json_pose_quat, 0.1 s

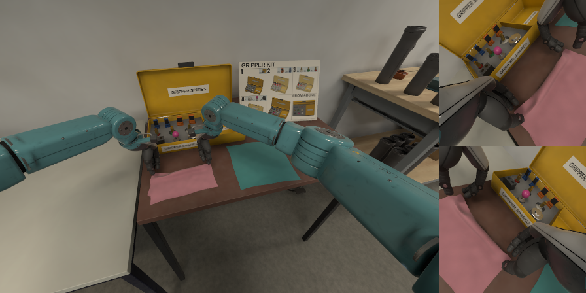R 617 -83 39, -35 0 -94, 91 21 -35, 20, tips 15 29 124, 21 64 125, 4 65 125. L 617 108 40, -34 -1 -94, -92 20 34, 20, tips 15 -29 125, 21 -65 125, 4 -64 125. Base. Head -14 41. Camera 171 -21 497, 73 -19 -66, -25 -97 0
{"right": {"position": [0.617, -0.083, 0.039], "rotation": [0.140, -0.618, -0.765, 0.112], "gripper": 0.020, "thumb": [0.015, 0.029, 0.124], "index": [0.021, 0.064, 0.125], "middle": [0.004, 0.065, 0.125]}, "left": {"position": [0.617, 0.108, 0.040], "rotation": [0.138, 0.625, -0.761, -0.108], "gripper": 0.020, "thumb": [0.015, -0.029, 0.125], "index": [0.021, -0.065, 0.125], "middle": [0.004, -0.064, 0.125]}, "base": [0.000, 0.000, 0.000], "head": [-0.250, 0.720]}

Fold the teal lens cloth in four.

{"right": {"position": [0.610, -0.086, 0.052], "rotation": [0.092, -0.624, -0.773, 0.072], "gripper": 0.024, "thumb": [0.015, 0.026, 0.124], "index": [0.021, 0.067, 0.125], "middle": [0.004, 0.068, 0.125]}, "left": {"position": [0.611, 0.105, 0.053], "rotation": [0.088, 0.630, -0.768, -0.070], "gripper": 0.023, "thumb": [0.015, -0.027, 0.125], "index": [0.021, -0.067, 0.125], "middle": [0.004, -0.067, 0.125]}, "head": [-0.252, 0.720]}
